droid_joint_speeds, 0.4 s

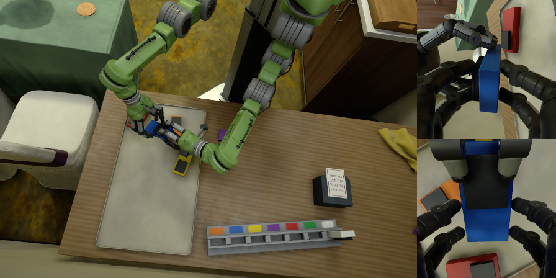R joints -22 46 45 9 67 -123 49, 600 120 129, -15 38 -91, 94 35 0, 54, tips 18 -35 146, 18 35 147, -18 35 146, -18 -35 146. L joints 25 -6 73 35 112 -122 -38, 579 174 153, 33 -87 -36, -12 34 -93, 24, tips 19 20 146, 18 -20 146, -18 -20 146, -18 20 146. Torso joints 649. Base. Camera 731 505 981, -30 -24 -92, -80 60 10

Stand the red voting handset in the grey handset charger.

[0.08, -0.16, 0.53, -0.34, -0.20, -0.11, 0.91, 0.50, 0.000, 0.000, 0.000, 0.000, 0.000, 0.000, 0.000, 0.000, 0.000, 0.000, 0.000, 0.000, 0.16, 0.09, 0.07, -0.16, 0.07, -0.25, 0.29, 0.93, 0.000, 0.000, 0.000, 0.000, 0.000, 0.000, 0.000, 0.000, 0.000, 0.000, 0.000, 0.000, 0.000, 0.000, 0.000, 0.000]
